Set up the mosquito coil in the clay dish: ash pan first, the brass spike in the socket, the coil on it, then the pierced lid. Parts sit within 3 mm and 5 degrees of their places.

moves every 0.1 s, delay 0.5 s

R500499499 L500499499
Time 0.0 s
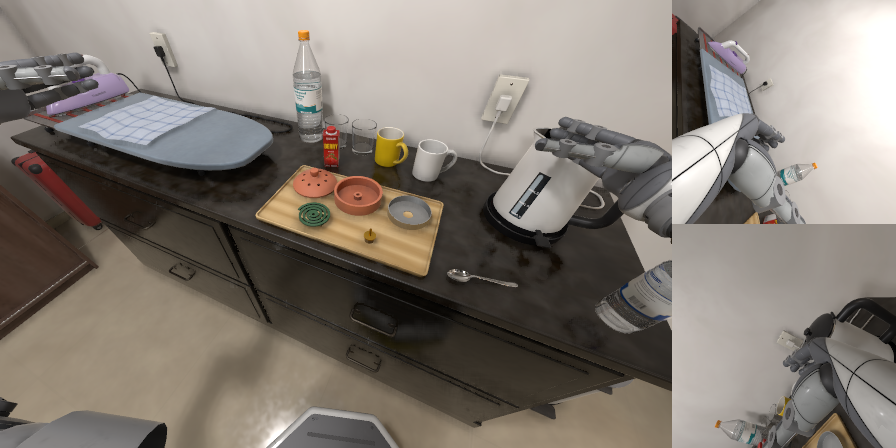C546 R578543340431496572570520568103t509490633i525612635m507613635r489613631e634607247 L402526356582494556555481418104t509510633i525388635m506387635r489387631e354594258

hold
Lr500511501
Lr499545493
Li501500500r499563468
Lr500552443
Lr500523450
Lr501504474
Lr501500492
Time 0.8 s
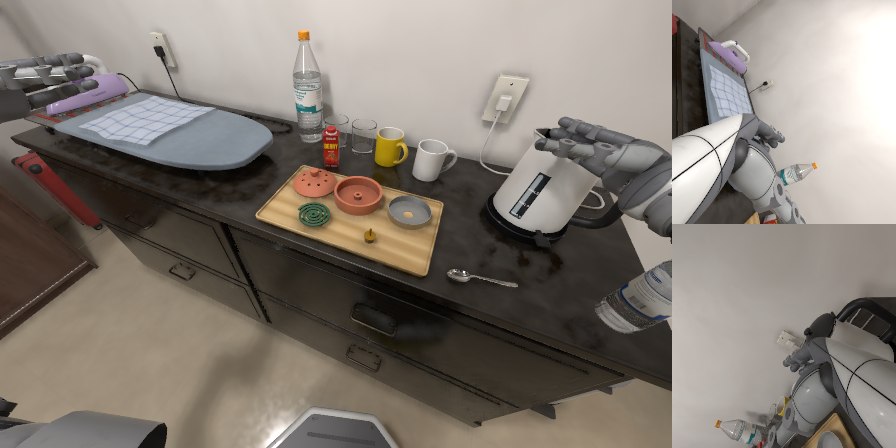C546 R578543340431497572570520568103t509490633i525612635m507613635r489613631e634607248 L401526356582494556555481418104t509510633i525388635m506387635r489395632e354594258

Lt500498501i500501500r501500498
L504500498t501494501i500504501m500504500
L509503498500501501500t501491501i500507501m500507500
L518507499500502503500t502490500i500510500m500510500
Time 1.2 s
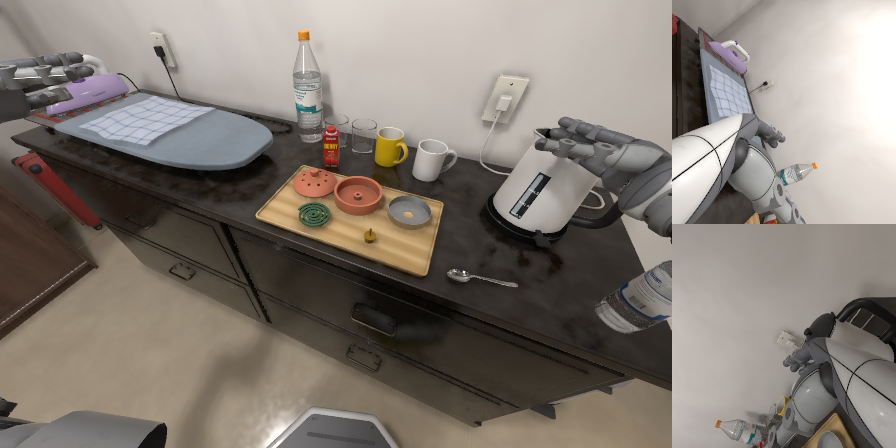C546 R578543340431497572570520568103t509490633i525612635m507613635r489613631e634607248 L401526356582494556555481418104t509510633i526388635m506387635r488457575e354594258

L528511499499502505500i500511500m500510500
L537515499499503507500i500509499m500511500
L543518498499505509500t500498499i500509500m500511500
L546519498498506510500t501495500i500510500m500511500
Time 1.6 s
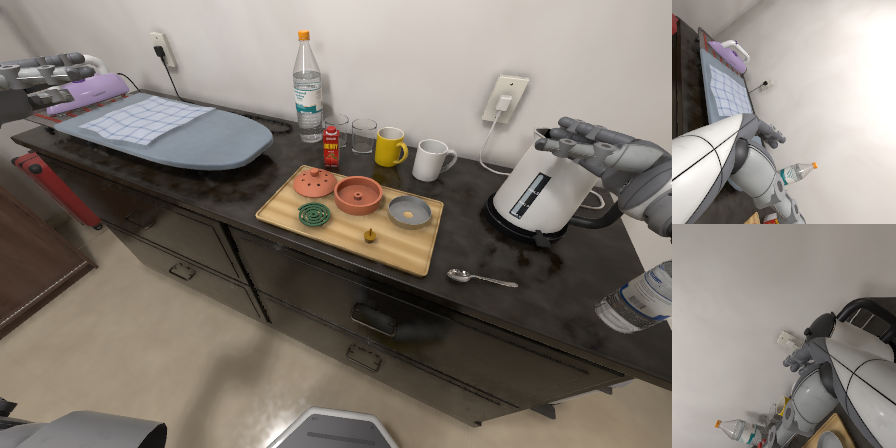C546 R578543340431497572570520568103t509490633i525612635m507613635r489613631e634607248 L402526356582494556555481418101t509507634i526390635m506390635r489457571e354594258

L547520499498506511500t501491500i500511500m500511500
L547520499498506512500t502490500i500511500m500511500
L547519498498506513500t502489500i500510500m500511500
L547520498498507513500t502489500i500510500m500511500e502479531
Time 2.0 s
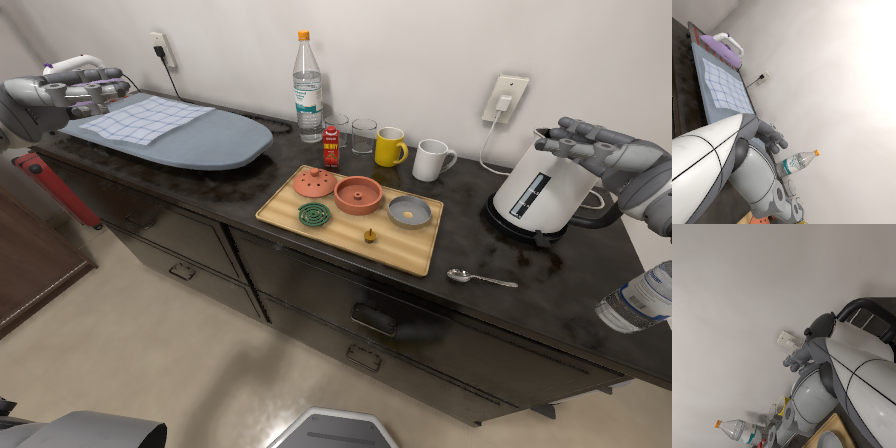C546 R578543340431497572570520568103t509490633i525612635m507613635r489613631e634607248 L418534356585503552552486416076t511498634i526405635m506405635r489457571e354593261

L547520499497507514500t502490500i500505500m500505500e504480537
L547520500497507514500t502490500i500505500m500505500
L548519499498507514500t500501500i500502500m500501500
L547520499498507515500t501484497i499511498m500511497r500500498
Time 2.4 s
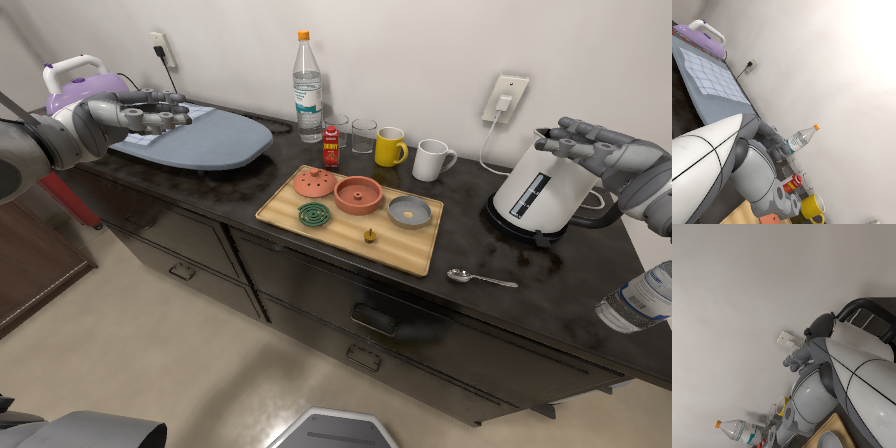C546 R578543340431497572570520568103t509490633i525612635m507613635r489613631e634607248 L436542356588517545547491412054t512488634i526418636m506418635r489457571e353588266

L547520499497507515500t500499500i500501500m501501500r500500501
L547520500497507515500t500497500i500499500r500500501e535495554
L547520500498508515500t500490498i499504499m500503499r500499500e540498551
L548520499498508515500t500500501i500499500m500499500r500500499e545498549
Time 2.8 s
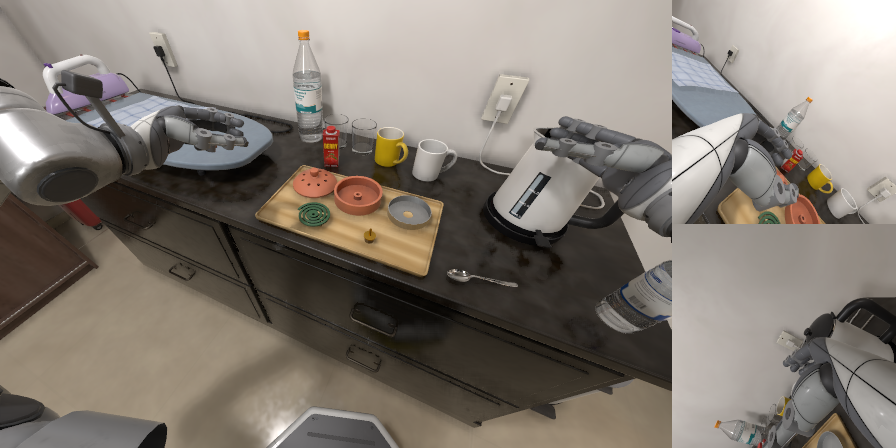C546 R578543340431497572570520568103t509490633i525612635m507613635r489613631e634607248 L457552355586536536539496408033t514475634i526426636m506426635r489457571e355579282

L548521499498507514500r500501500
L548521499498507514500r500501501
L547522499497507514500
L546522499498506513500
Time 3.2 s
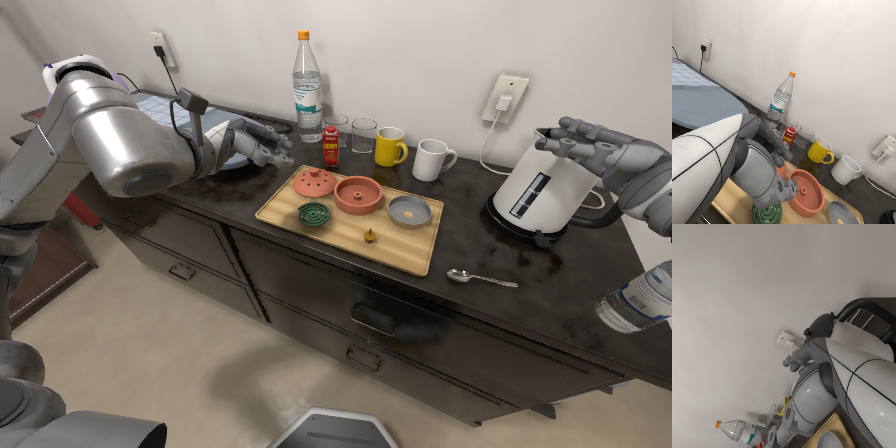C547 R578543340431497572570520568103t509490633i525612635m507613635r489613631e634607248 L477562355580555525530500404026t515471634i525429635m507429635r489457572e366575303

L546522499498506512500
L546523499498506511500e551502521
L545524499498506511500e550503517
L543524499499505510500e548503513
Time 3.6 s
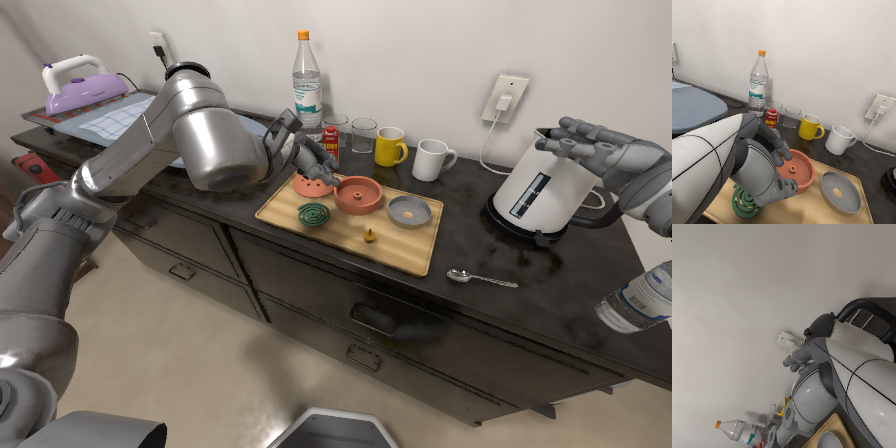C547 R578543339431497572570520568103t509490633i525612635m507613635r489613631e633607247 L498573355568571515519502402026t515471634i525428635m507428635r489457571e386574323

L540524499499504508500
L533522499499503506500
L525519499499503505500
L516514499500502503500
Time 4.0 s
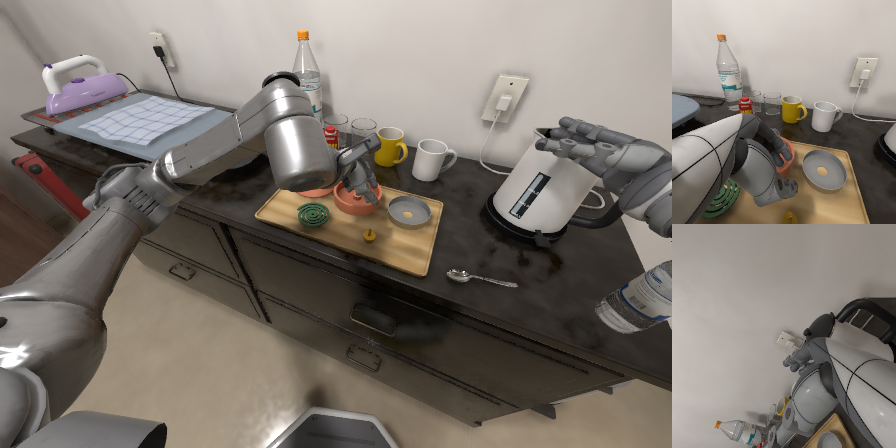C547 R578543339431497572570520568103t509490633i525612635m507613635r489613631e633607247 L518584354555583506509501400027t515471635i525428635m507428635r489457572e408573335

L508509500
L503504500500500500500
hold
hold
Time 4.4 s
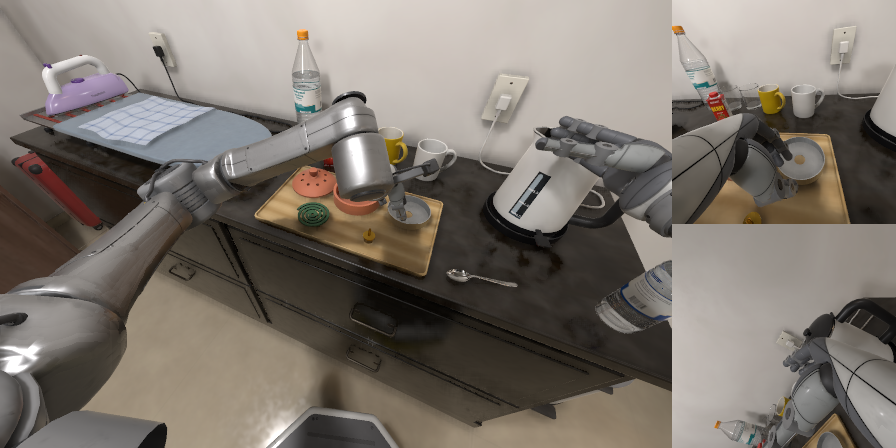C547 R578543339431496572570520568103t509490633i525612635m507613635r489613631e633607247 L533595354544590501503500400027t515471635i525428635m507428635r489457572e427573339

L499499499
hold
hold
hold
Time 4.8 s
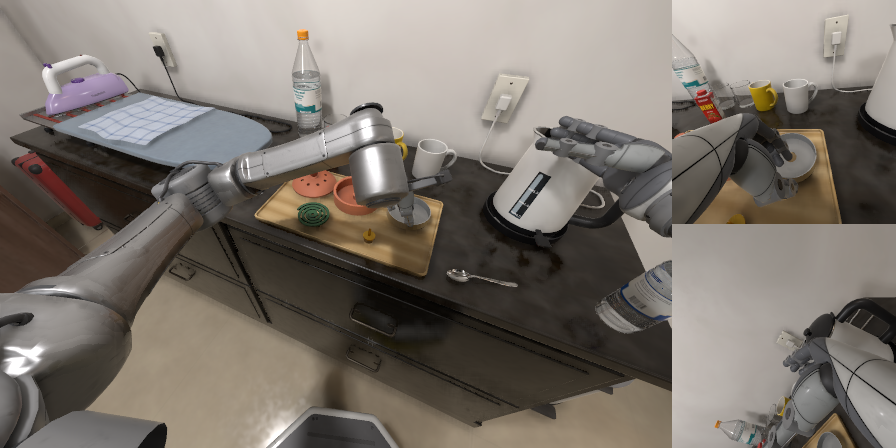C547 R578543339431496572570520568103t509490633i525612635m507613635r489613631e633607247 L537599354542591500501500400027t515471635i525428635m507428635r489457572e432574339

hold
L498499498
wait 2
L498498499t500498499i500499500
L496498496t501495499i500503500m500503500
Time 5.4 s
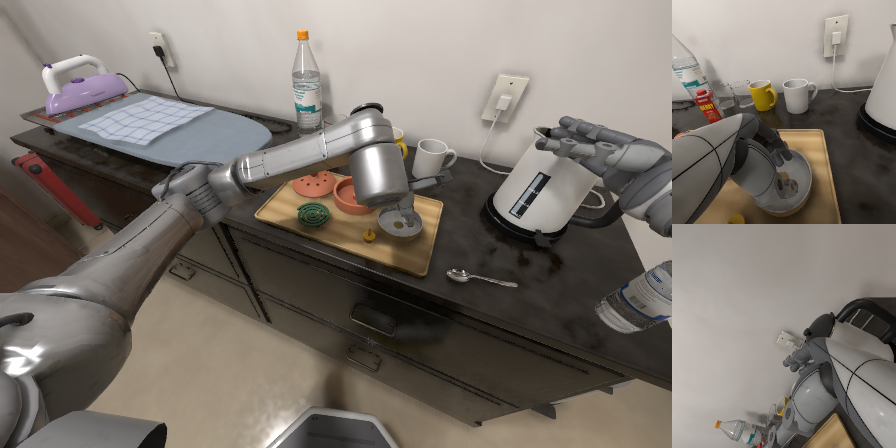C547 R578543339431496572570520568103t509490633i525612635m507613635r489613631e633607247 L537599354542591501501500400027t515471635i525428635m507428635r489457572e432574340

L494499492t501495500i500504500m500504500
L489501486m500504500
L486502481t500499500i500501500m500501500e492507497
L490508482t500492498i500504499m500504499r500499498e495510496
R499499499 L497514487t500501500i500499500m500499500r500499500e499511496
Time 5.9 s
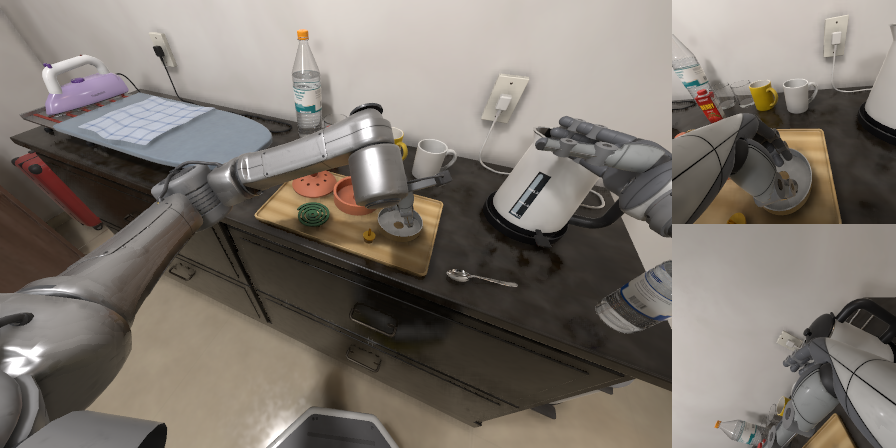C547 R578543339431496572570520568103t509490633i525612635m507613635r489613631e633607247 L537598354542591501501500400026t515471634i525428635m507428635r489457572e432574339

L502516493t500494498i500503499m500503499r500500499e503511496
L505513497t499503501i500499501m500500501r500500501
L504510499t500499501i500503501m500504501
L502506499i500503501m500503501
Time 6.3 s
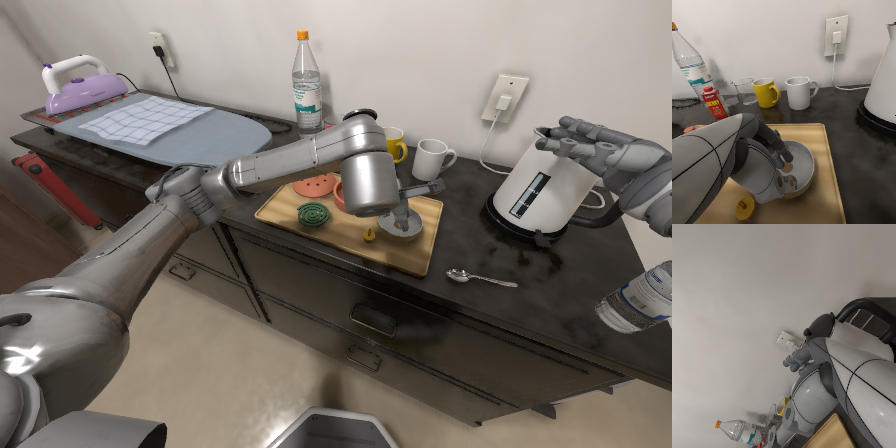C547 R578543339431496572570520568103t509490633i525612635m507613635r489613631e633607247 L533599349542591501501500400018t516466634i525432635m507432635r489457572e429576339

Lt501497501i500505500m500505500
Lt501496500i500506500m500505500
Lt501495500i500506500m500505500
Lt501495500i500506500m500505500
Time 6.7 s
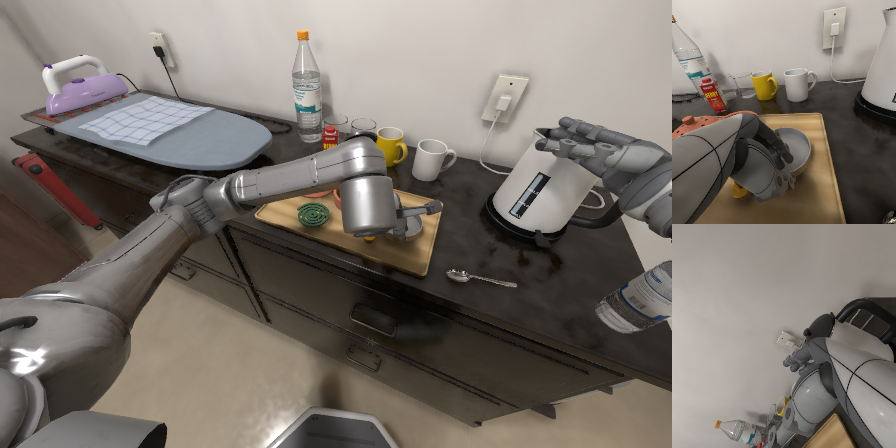C547 R578543339431496572570520568103t509490633i525612635m507613635r489613631e633607247 L534605345542591501501500400012t517462633i525434635m507434634r489456571e430580337

Lt501495500i500505499m499500500
Lt500495498m499502499
L499501499t501488495i498506497m499505497r500500497
Lt502480491i497510495m499509495
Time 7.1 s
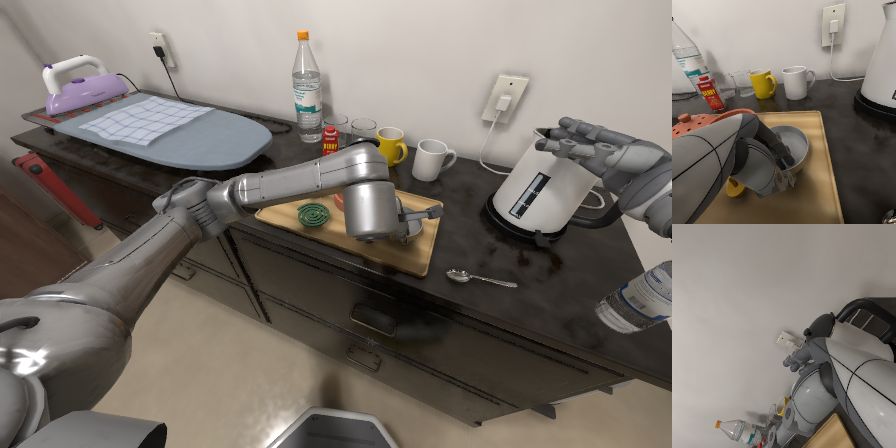C547 R578543339431496572570520568103t509490633i525612635m507613635r489613631e633607247 L534607345542591501501500400006t517461635i526438636m507439635r489456572e430581337

L499500499t502479491r500500497
Lt502480492m500509496r500500497
L499499499t502480492i498510496r500500497
L499494499t501484494i498508497m500507498r500500497
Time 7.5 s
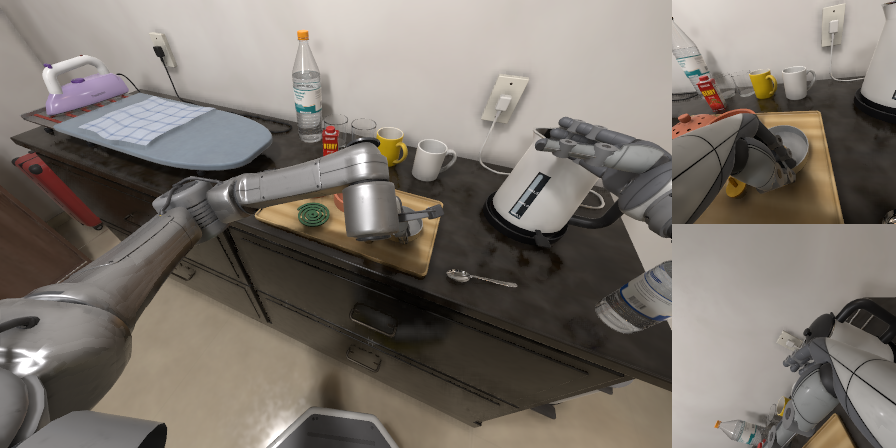C547 R578543339431496572570520568103t509490633i525612635m507613635r489613631e633607247 L534607345542591501501500400000t517458635i526442636m507441635r489456571e430581337

L499487499t501487495i498507498m499505498r500499497
L499475500t501487495r500499497
L496466502t501487495m499506497r500499497
L487463510t501487495i498508497r500499497e493480505
L478465520t500487495e482482502
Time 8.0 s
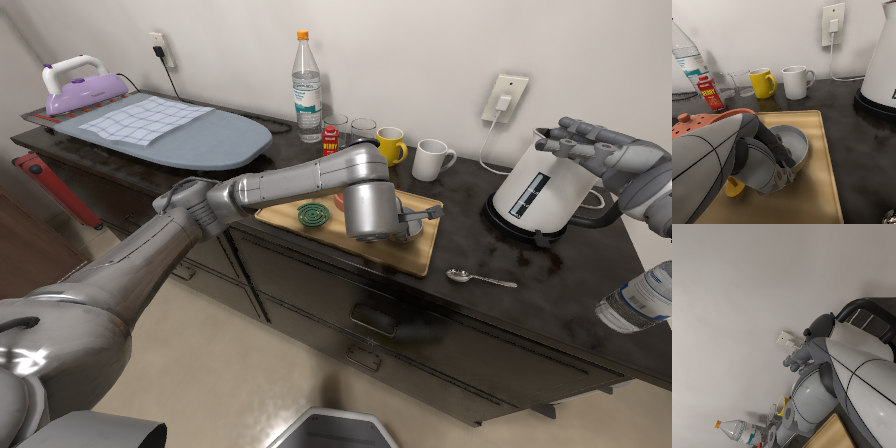C547 R578543339431496572570520568103t509490633i525612635m507613635r489613631e633607247 L534607345542591501501500400000t517457634i526443635m507443634r489456566e430581337

L469474528499500500500t500487495r500499498e468486499
L464485532t501486495r500499499e463492495
L464495532t501484494i498509496m499508496e463498492
L467501530500500500500t500486495i498508497m499507497e467502490
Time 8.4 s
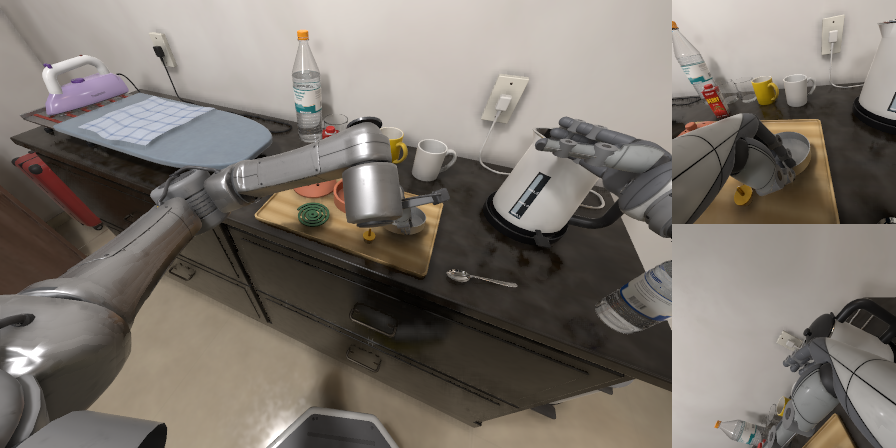C547 R578543339431496572570520568103t509490633i525612635m507613635r489613631e633607247 L534598346542591501501500400000t517457634i526443636m507442635r489455563e431575339

L473506523t500487495m499506497
L480508517t500487495
L488508510t500487495
L494506504t500487495
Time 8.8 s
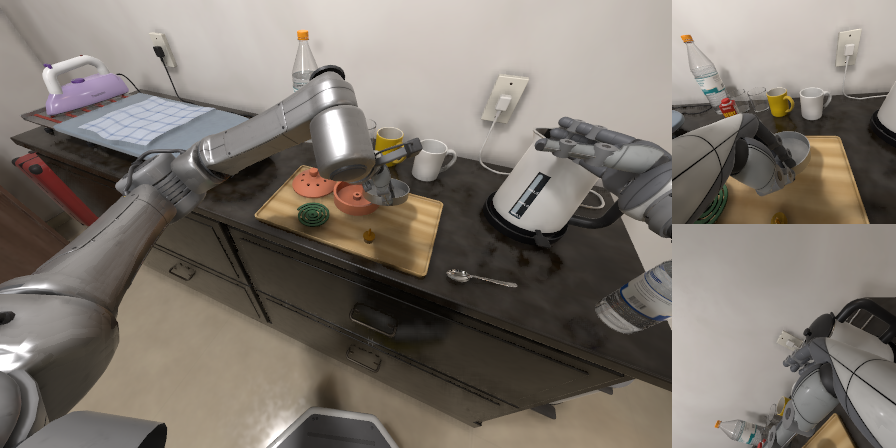C547 R578543339431496572570520568103t509490633i525612635m507613635r489613631e633607247 L522587357542591500501499400000t517457634i525443636m507442635r489454560e419569339

L498504500t500487495
Lt500487495
L499500499t500487495
Lt499487495
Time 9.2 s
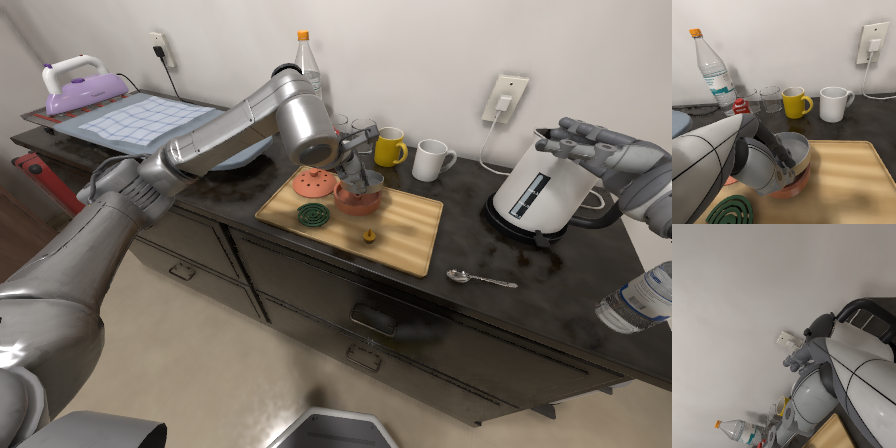C547 R578543339431496572570520568103t509490633i525612635m507613635r489613631e633607247 L510590369542591499501499400000t517457634i525443636m506443635r489454560e406570334

Lt499487495
Lt499487495i499507497
Lt499487495
Lt499487495
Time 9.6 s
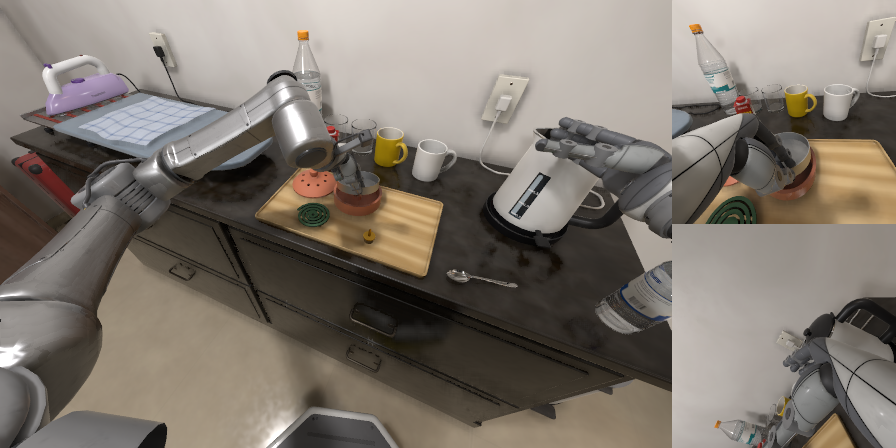C547 R578543339431496572570520568103t509490633i525612635m507613635r489613631e633607247 L509591369542591500501499400000t517457634i525443636m506443635r489454560e405571334

Lt499487495
L500502499501500500500t499487495
L500505500502500500500t499487495
L500510500503500500500t499487495
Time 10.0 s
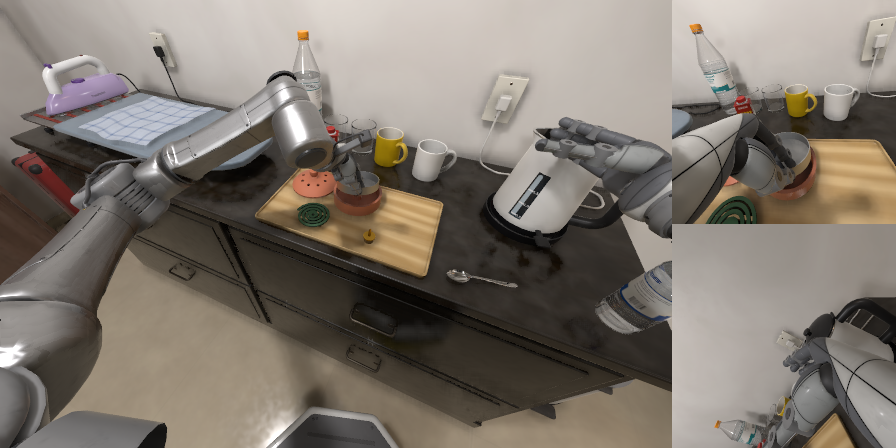C547 R578543339431496572570520568103t509490633i525612635m507613635r489613631e633607247 L509591369542591500501499400000t517457634i525443636m506443635r489454560e405571334

L500513501504500500500t499487495
L500513500t498487496
L499511499t498487496
L498509499t498487495
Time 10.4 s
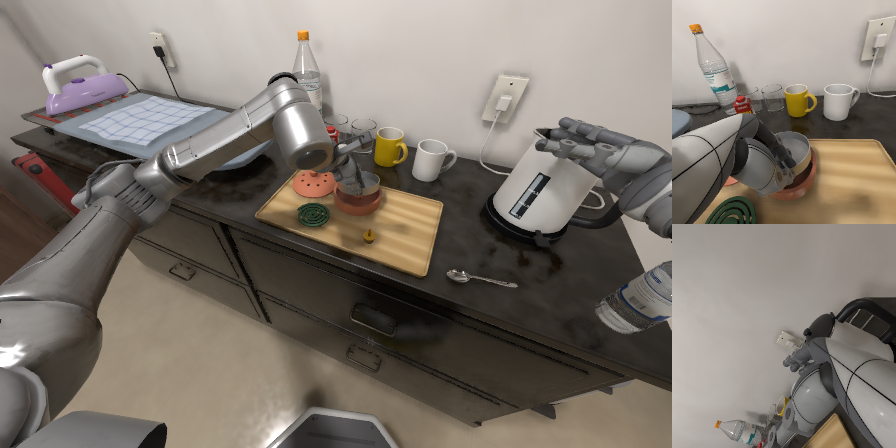C547 R578543339431496572570520568103t509490633i525612635m507613635r489613631e633607247 L510592369542591500501500400000t517457634i526443635m506443635r489454560e405571334

L499506499t498487495
L499503499t498487495
Lt498487495
Lt498487496
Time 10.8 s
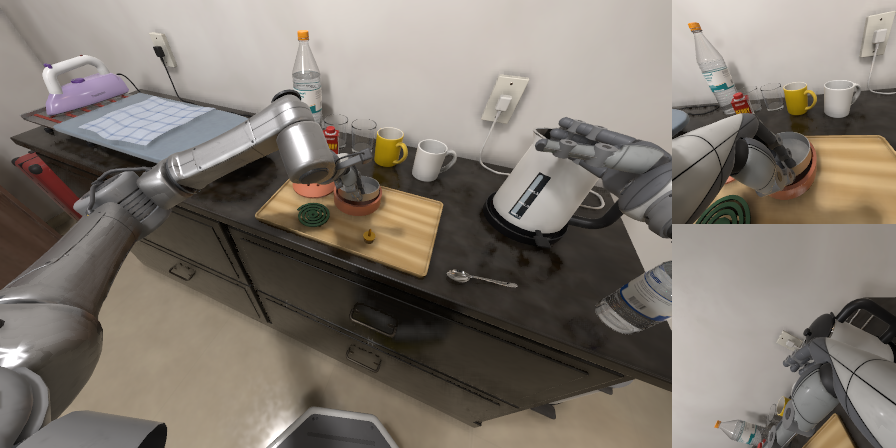C547 R578543339431496572570520568103t509490633i525612635m507613635r489613631e633607247 L510598370542591504501503400000t517457634i526443635m506443635r489454560e405574333

Lt498487496
Lt498487496
Lt498488496i498508497
Lt497488495
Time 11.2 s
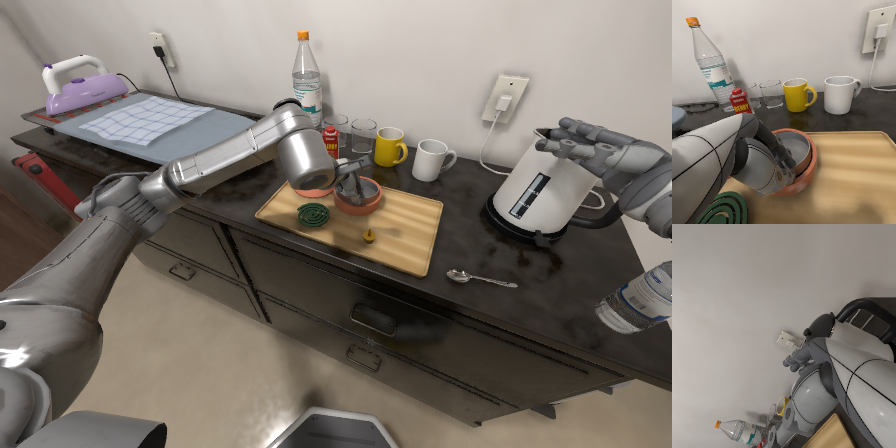C547 R578543339431496572570520568103t509490633i525612635m507613635r489613631e633607247 L510600370542591504501504400000t517457634i526443635m506443635r489454560e404576332

Lt497488495
Lt498491497i498506498m500505498
Lt499497499i500502499m500502499
Lt500500501i500499500m500499500
Lt500501500
Li500499500m500499500
Lt500502500m500499500
Lt499504500i500497499m500497499
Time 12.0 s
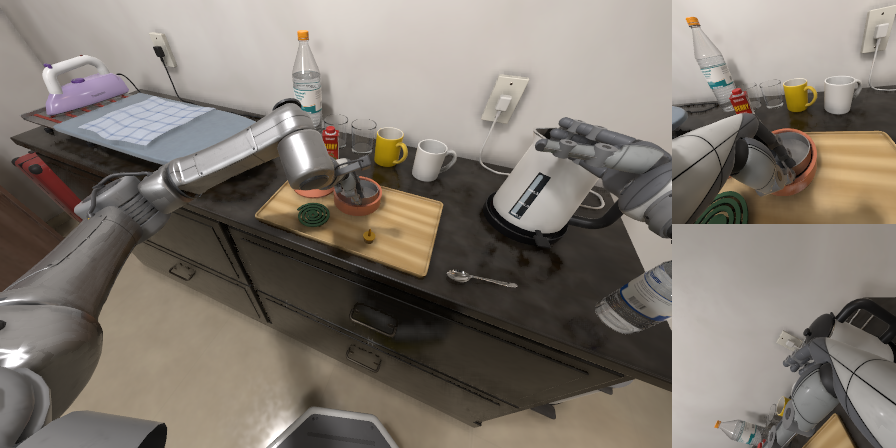C547 R578543339431496572570520568103t509490633i525612635m507613635r489613631e633607247 L510600370542591504501503400000t517457634i525442636m507442635r489454560e404576332

Lt499508501i500493500m500495500r500501503
Lt498510501i500494500m500495500r500501505
Lt498511501r500501506
L499499498t498512501r500501506
L498495498t497516501i500497500m500496500r500501505
L498489496t497520501i500493500m500493500r500501504
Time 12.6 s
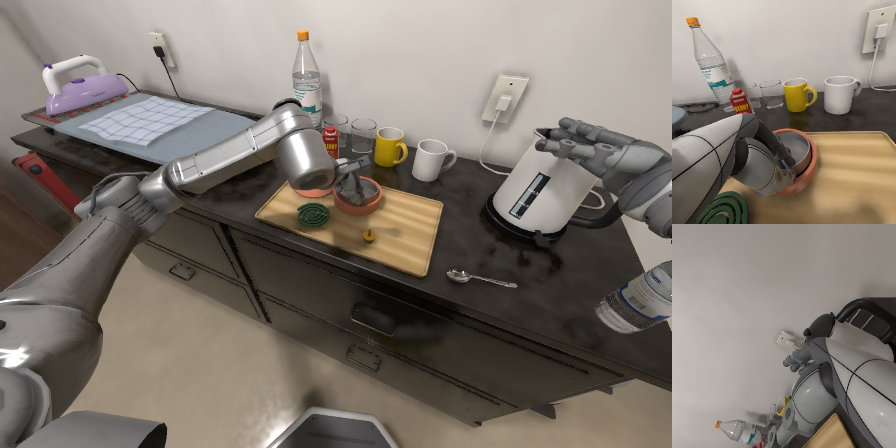C547 R578543339431496572570520568103t509490633i525612635m507613635r489613631e633607247 L510600370542591504501504400003t517458633i526439635m507439635r489454560e404576332

L500482489501500505500i500490500m500490500r500501503
L503478480501501510500t500502500e519479513
L508483470500501515500t500497500e530479516
L510490465499501517500t501496501e536474517
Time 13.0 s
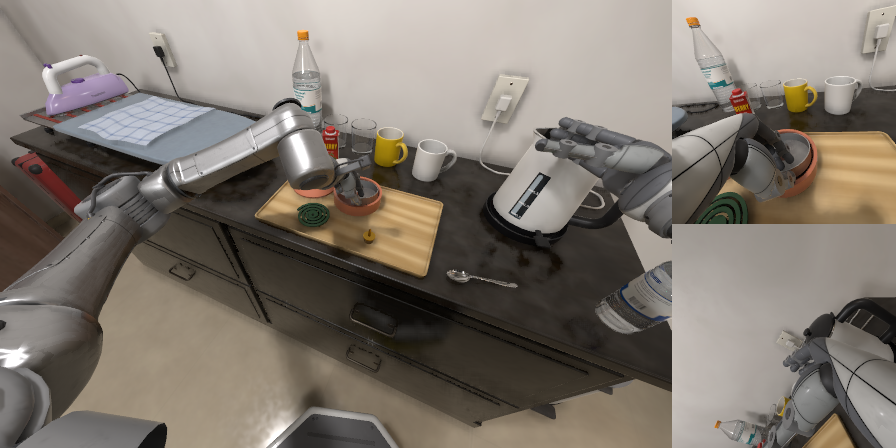C547 R578543339431496572570520568103t509490633i525612635m507613635r489613631e633607247 L510600370542591504501504400011t517461633i526434636m507435635r489455567e404576332

L511496464500502517500m500499500e536464516
L510501467500502517500e536459514
L508506472500501514500t500499500e535466509
L506509478499501511500e526477506
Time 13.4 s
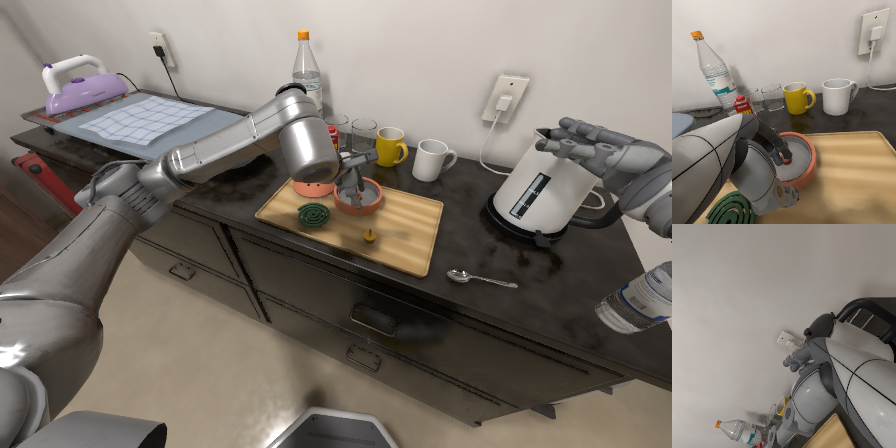C547 R578543339431496572570520568103t509490633i525612635m507613635r489613631e633607247 L510594366535593504501505400039t514480634i526425635m507425635r489456571e408570335

L503509486499501507500e517484503
L501507494e508490501
L500504498500500501500e503492501
L499501499500500501500e502491501
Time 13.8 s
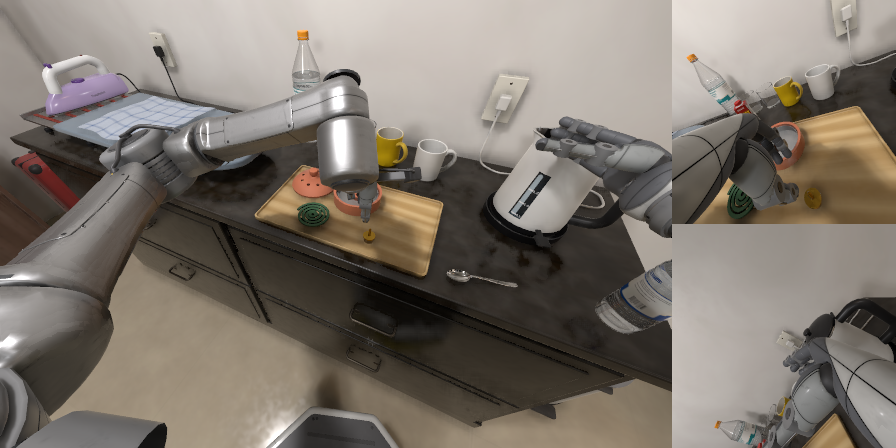C547 R578543339431496572570520568103t509490633i525612635m507613635r489613631e633607247 L514592350509599504497504400036t514476635i526423636m507423635r489457571e426553343

L499500499e501495501
Le500499501
hold
L499499499
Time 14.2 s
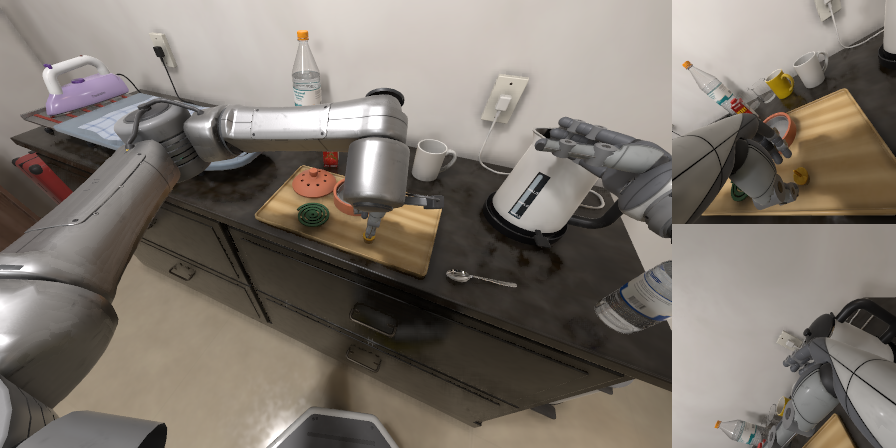C547 R578543339431496572570520568103t509490633i525612635m507613635r489613631e633607247 L515596345501600504496504400036t514475634i526423636m507423635r489457571e430548343

hold
hold
L499502500e501498501
L500506500e501495500
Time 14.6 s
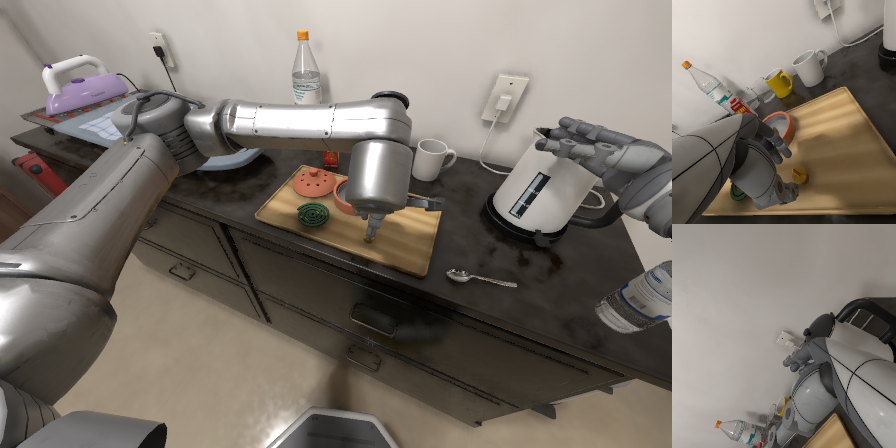C547 R578543339431496572570520568103t509490633i525612635m507613635r489613631e633607247 L515597345500600504496504400036t514475634i526423636m507423635r489457571e431546344

L500512502e501494500
L500516503e500502500
L499516502e499509501
L499513500t500497500i500502500m500501500e500508500
L499510499t501494500i500505500m500504500
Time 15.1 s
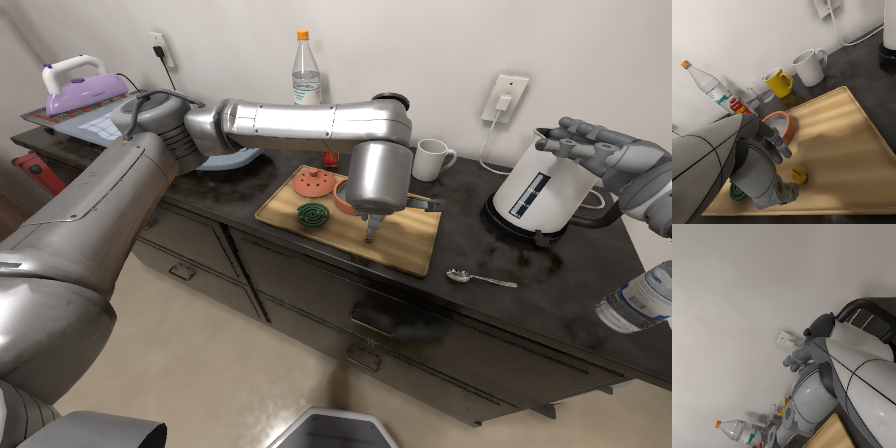C547 R578543339431496572570520568103t509490633i525612635m507613635r489613631e633607247 L515598345500600504496504400036t514475634i526423636m507423635r489457571e431545344

L499506499i500505500
Lt501495500i500506500m500504500
Lt501496500i500506500m500504500
Lt500499500i500503500m500504500
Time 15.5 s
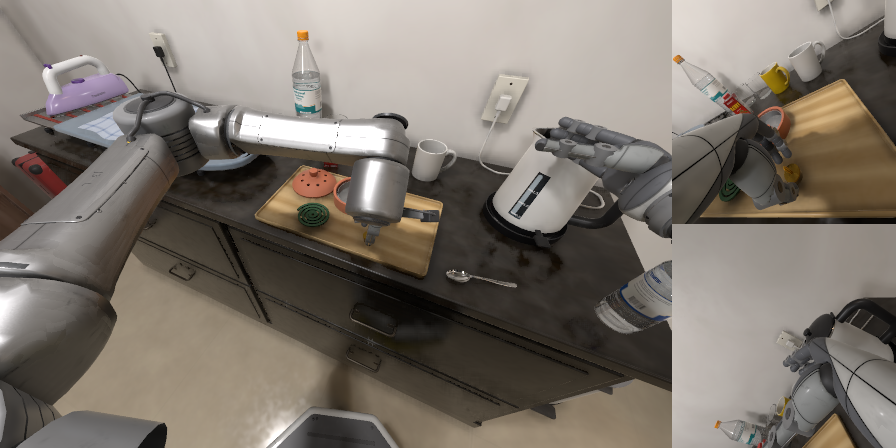C547 R578543339431496572570520568103t509490633i525612635m507613635r489613631e633607247 L515605346500600503496503400035t514475634i526424636m507423635r489457571e432546343

Lt500501499i499500499m500504500
Lm500504500
Lt500498500i500502500m500499500
Lt501493499i500504500m500500499r500500499
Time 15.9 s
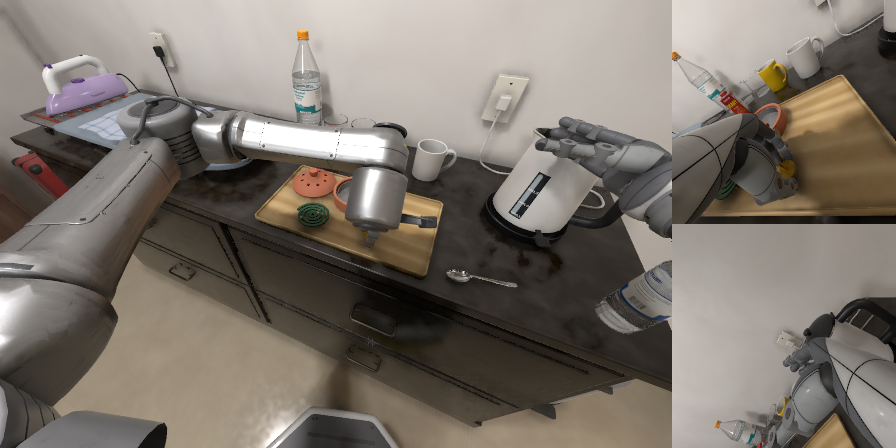C547 R578543339431496572570520568103t509490633i525612635m507613635r489613631e633607247 L515607346500600504496504400024t515469635i526430636m507429635r489457571e432547344

Lt501491498i500505499m500501499r500500497
Lt501494499i499504499
Lt500494499r500500497
Lt501492498i499505498m500503499r500500497
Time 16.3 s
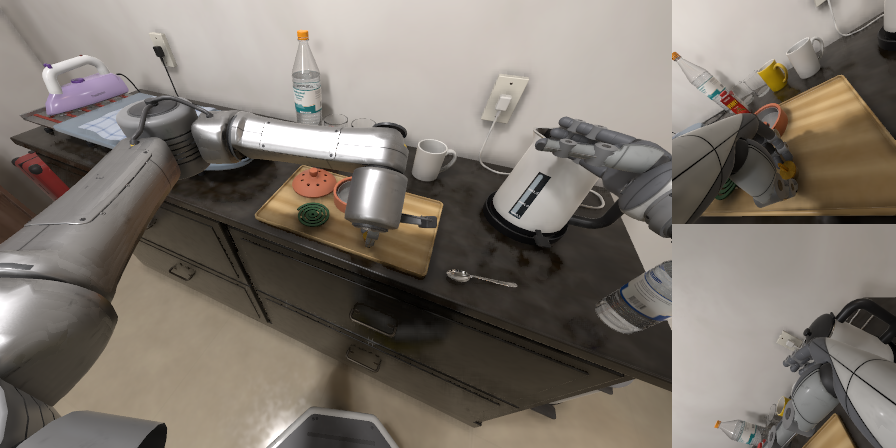C547 R578543339431496572570520568103t509490633i525612635m507613635r489613631e633607247 L515607346500600504496504400024t515471634i526430635m507432635r489457571e432547344

L499495499t501491498r500500497
L499490499t501491498i499506499m500503499r500500497
L499483499t501491498i499506499r500499497
L499479502t501491498m500504499r500499497
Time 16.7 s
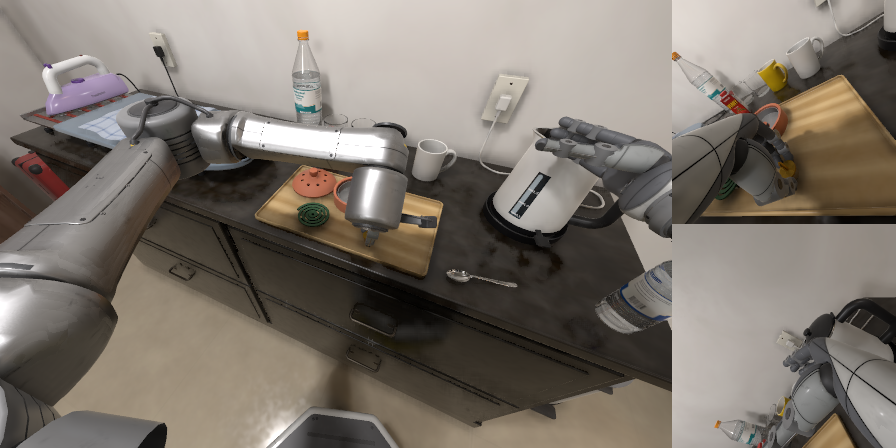C547 R578543339431496572570520568103t509490633i525612635m507613635r489613631e633607247 L515607346500600504496504400022t515469634i526431636m507431635r489456569e432547344

L497480515t501491498r500499497
L495483531t501491498i499507498r500499498
L493488543t501491498
L492494548t501490498r500498499
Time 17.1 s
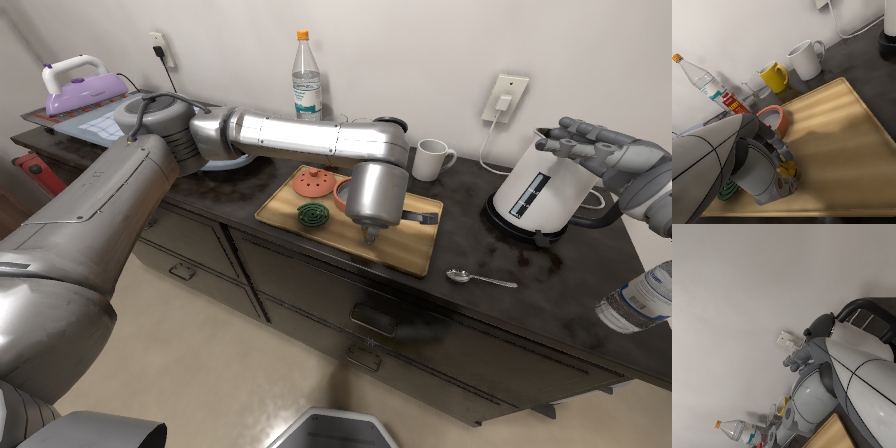C547 R578543339431496572570520568103t509490633i525612635m507613635r489613631e633607247 L515604346500600504496504400021t515468634i526431636m507431635r489456565e432546343

L491499547t501488497
L492503544t501488497e491509499
L494506535t501489497i498507498
L495509525t501489497m500504498
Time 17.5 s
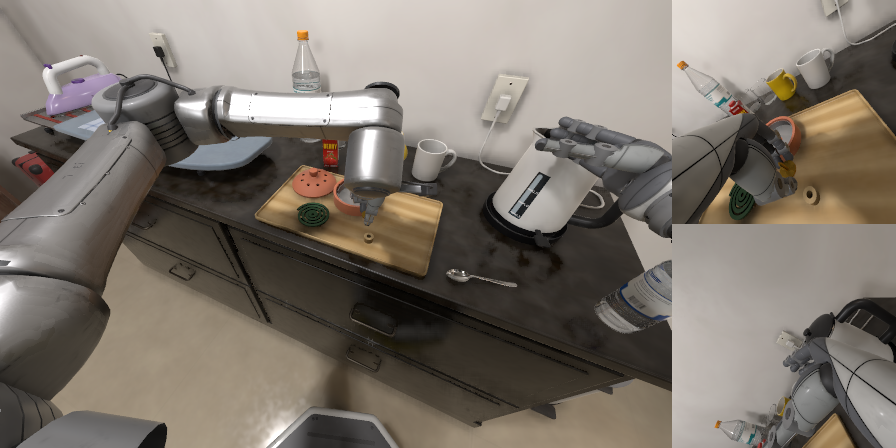C547 R578543339431496572570520568103t509490633i525612635m507613635r489613631e633607247 L514597356500600503496503400021t515468634i526431636m507432635r489455561e428541343

L497509513t501489497
L498508504t501489497
L499505499t501489497m500504499
Lt501489497
